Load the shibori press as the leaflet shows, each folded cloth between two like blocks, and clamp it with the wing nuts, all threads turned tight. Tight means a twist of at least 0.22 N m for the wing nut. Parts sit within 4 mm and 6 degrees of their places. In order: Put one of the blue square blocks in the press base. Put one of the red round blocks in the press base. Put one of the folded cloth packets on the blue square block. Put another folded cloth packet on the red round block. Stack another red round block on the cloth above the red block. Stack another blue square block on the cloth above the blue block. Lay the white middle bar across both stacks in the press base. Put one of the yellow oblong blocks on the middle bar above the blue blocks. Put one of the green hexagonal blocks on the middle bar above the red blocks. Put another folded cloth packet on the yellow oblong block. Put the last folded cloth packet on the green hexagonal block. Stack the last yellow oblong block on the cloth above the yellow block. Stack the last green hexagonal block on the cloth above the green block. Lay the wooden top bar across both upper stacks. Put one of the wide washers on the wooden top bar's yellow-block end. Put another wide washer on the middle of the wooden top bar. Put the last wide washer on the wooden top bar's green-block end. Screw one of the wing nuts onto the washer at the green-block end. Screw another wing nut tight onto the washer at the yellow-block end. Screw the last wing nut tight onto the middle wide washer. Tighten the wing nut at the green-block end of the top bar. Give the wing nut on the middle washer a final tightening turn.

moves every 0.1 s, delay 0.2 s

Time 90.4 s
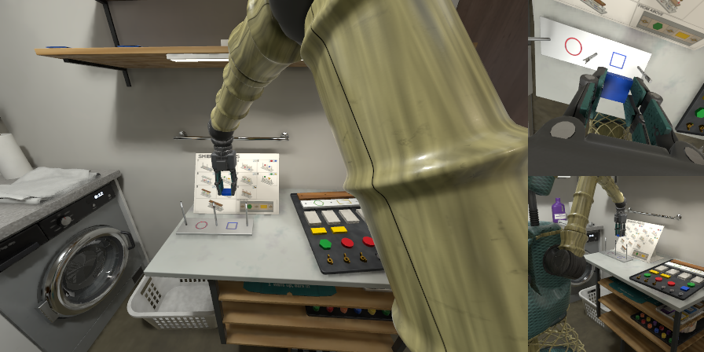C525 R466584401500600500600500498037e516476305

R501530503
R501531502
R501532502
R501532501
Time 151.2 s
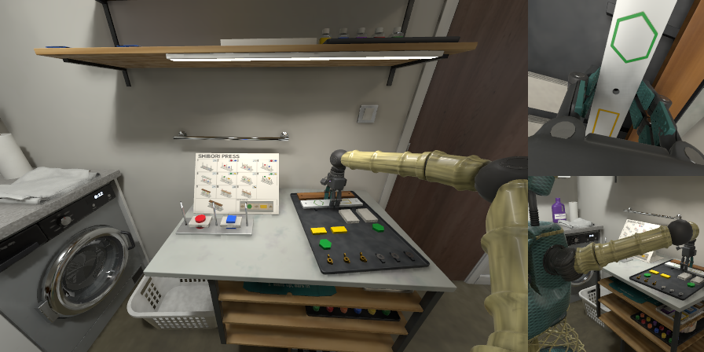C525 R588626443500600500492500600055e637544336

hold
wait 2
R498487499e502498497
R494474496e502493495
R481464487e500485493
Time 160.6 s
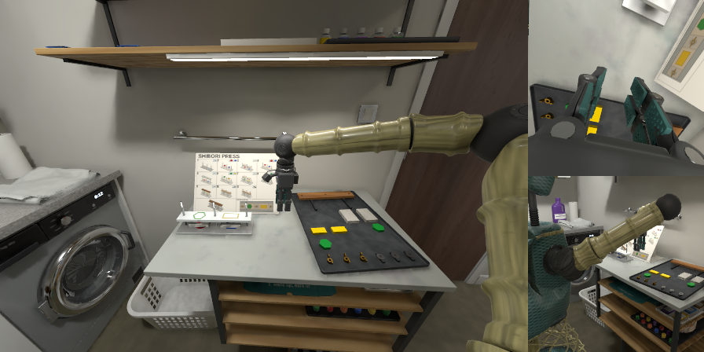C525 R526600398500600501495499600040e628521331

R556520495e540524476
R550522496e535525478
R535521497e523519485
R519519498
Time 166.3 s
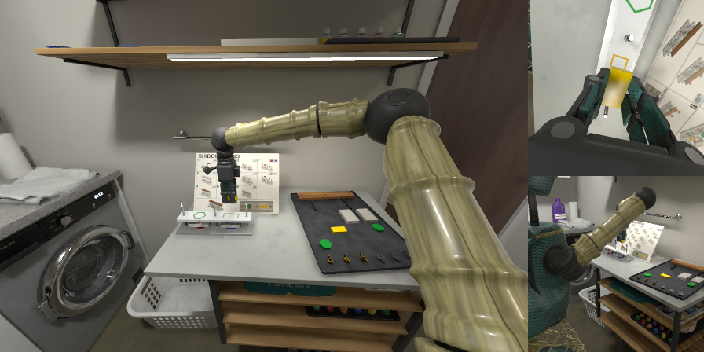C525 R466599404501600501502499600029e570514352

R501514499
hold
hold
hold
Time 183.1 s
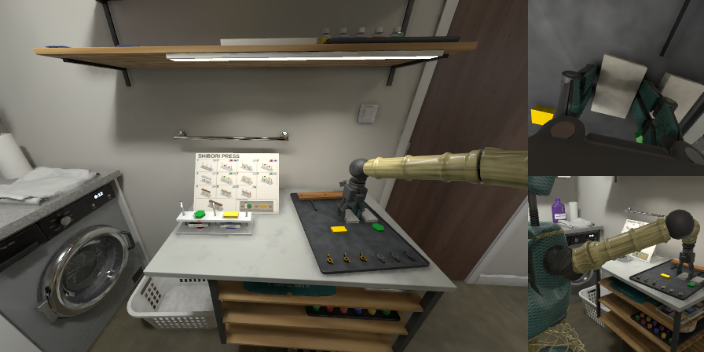C525 R601628420501600500600499508062e649531317

hold
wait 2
R499486500
R495472500
R480462497500499500500e494485497
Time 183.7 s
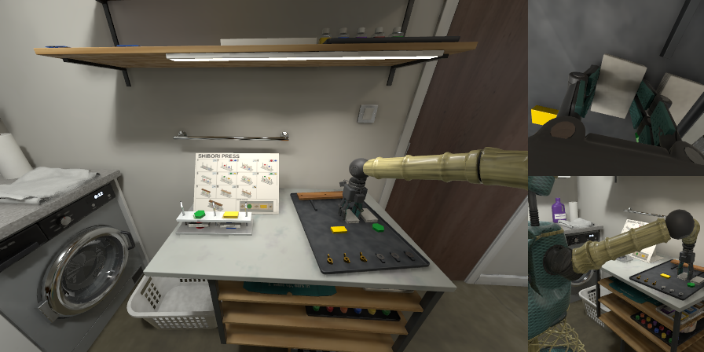C525 R601626420501600501600499508055e649530316

R464461495500497500500e489482501
R450467494500493500500e481479507
R442474493500489500500e477480511
R438479493500483500500e475483514
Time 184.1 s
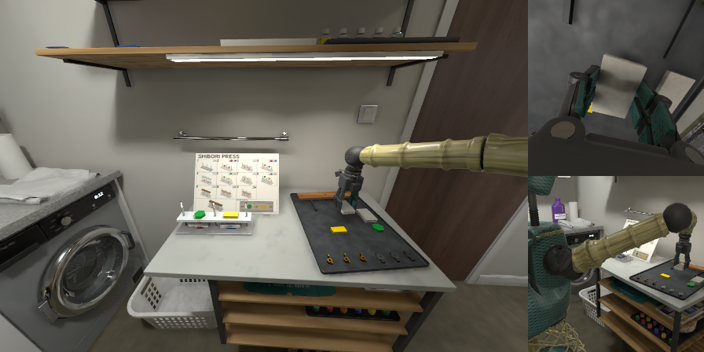C525 R588611418500600501599499513055e644522316

R437481492500479500500e474485516
R437482492500476501500e473487517
R436482492500474501500e472489517
R436482492500473501500e470490518
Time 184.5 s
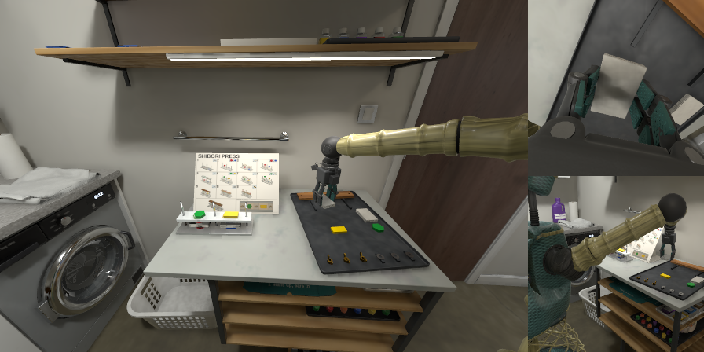C525 R561602415501600501591499542055e632515323

R436483492500474500500e469491519
R437483492500474501500e468492519
R436484492500474501500e466493519
R436486493500474501500e463494520
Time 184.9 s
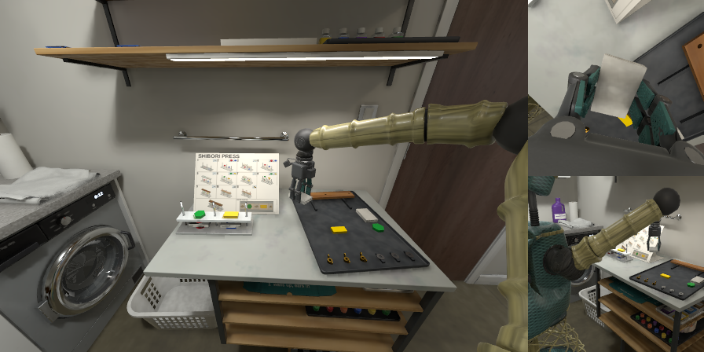C525 R533595412500600501568499574055e618510331

R435487493500474501500e461496520
R435489492500474501500e460498520
R436490492500475500500e458499519
R435492492500477501500e455499518
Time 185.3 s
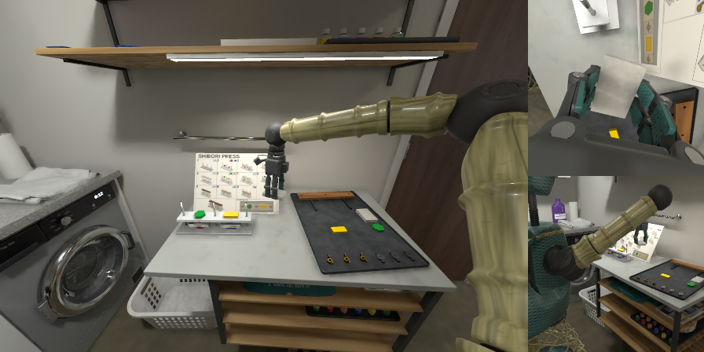C525 R505589408500600501534499594055e601508339

R435495492500481501500e454501517
R438501493501487501500e454502516
R445510494501492500500e457504514
R462525496500496500500
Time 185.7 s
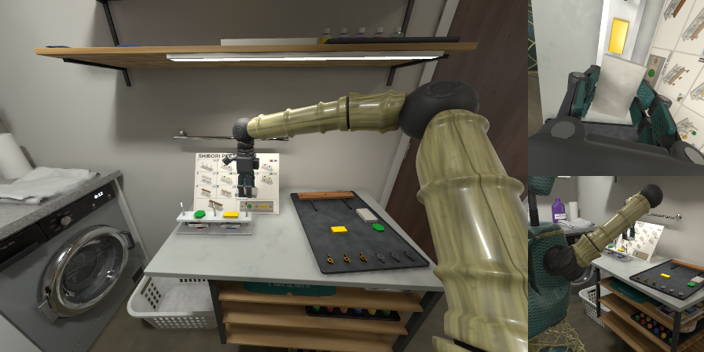C525 R477587405500600500506500600055e581508347

R479537498
R493536500
R499529500e500512508
R501515499
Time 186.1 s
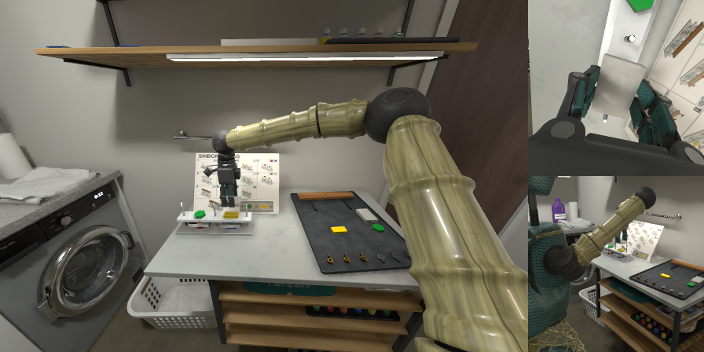C525 R466600404500600500502500600055e570512351

R501505500
hold
hold
hold
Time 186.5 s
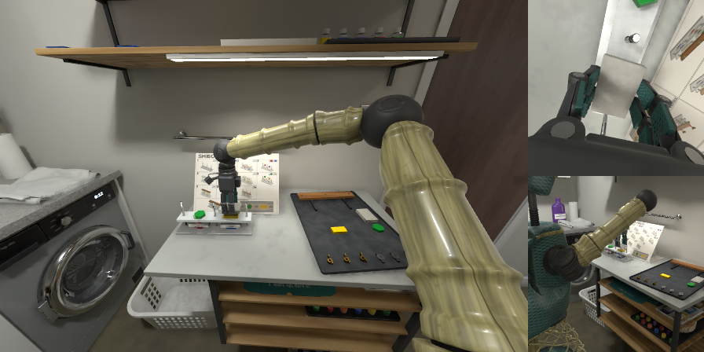C525 R466604404499600500503500600055e571515353

hold
R501500499
hold
R501500500
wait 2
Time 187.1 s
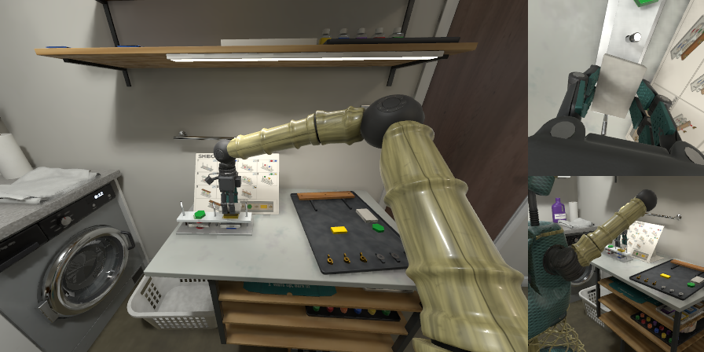C525 R466605404500600500503500600055e571515353

hold
R499507499500499500500
R499513499500499499500
R500514500
R500509500
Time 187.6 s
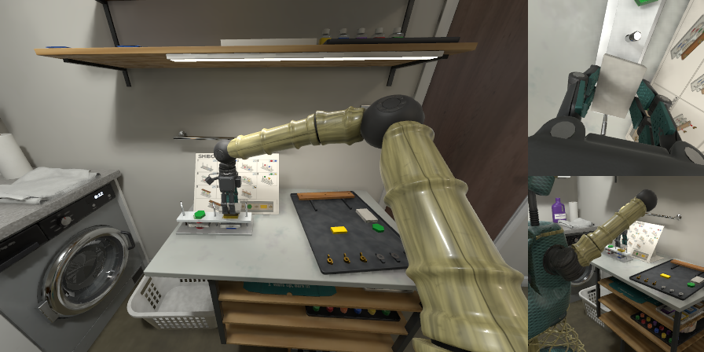C525 R466607404500600500502500600055e570515353

R500505500
hold
R500500500
hold
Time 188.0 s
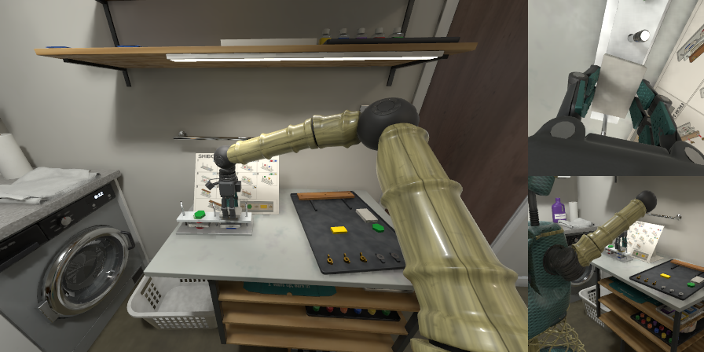C525 R466610404500600500502500600055e570516354

R500500500500500500510
hold
hold
R500500499
hold
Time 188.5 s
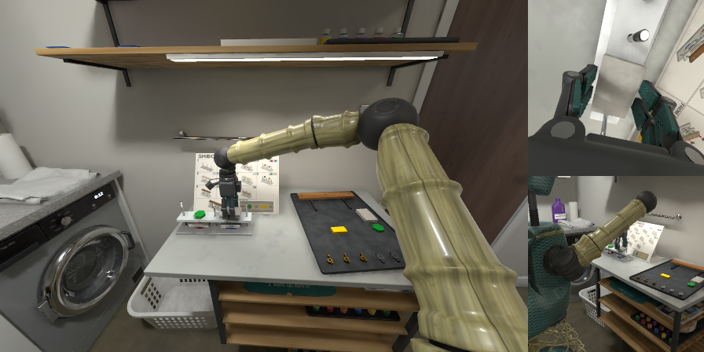C525 R466610404500600500502500600066e570516354

hold
hold
R500486500
R501472500e504491494
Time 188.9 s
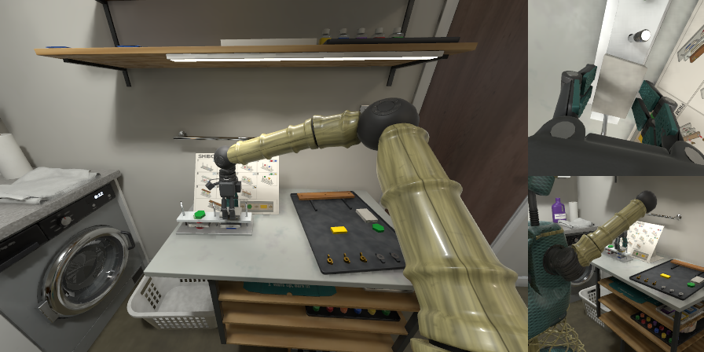C525 R466610403500600500502500600066e570516354

R503461500e507488491
R509460501e510487489
R526469503500501500500e523489488
R544482505500503500500e538494488
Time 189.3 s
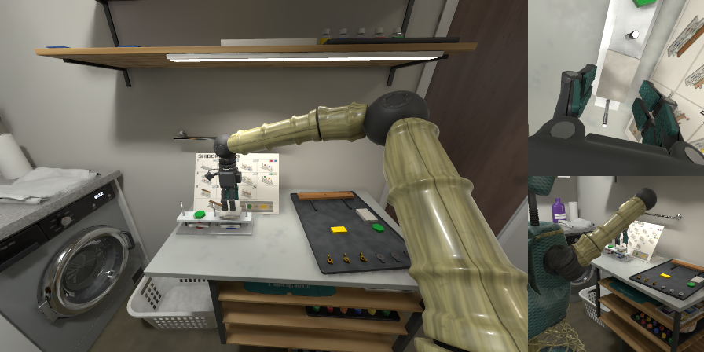C525 R469596404500600501502499600065e573511350

R559495507500506500500e547499487
R564504507500510500500e549502486
R564508507500514499500e548503484
R564508507500518499500e545503483
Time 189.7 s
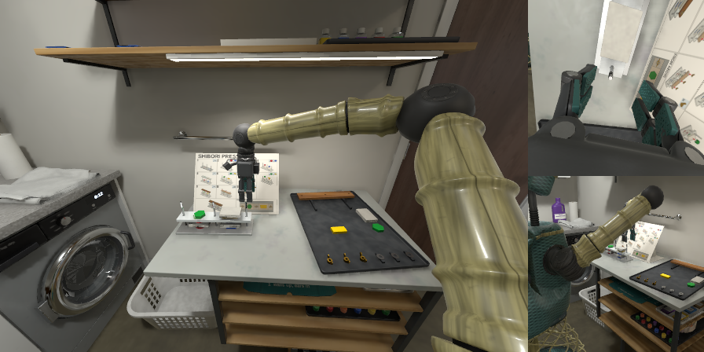C525 R491592406500600501511499599065e592510344

R565509507499521499500e544504481
R565509507499522499500e541504480
R566509508500523499500e540506480
R565508508500524499500e539507479
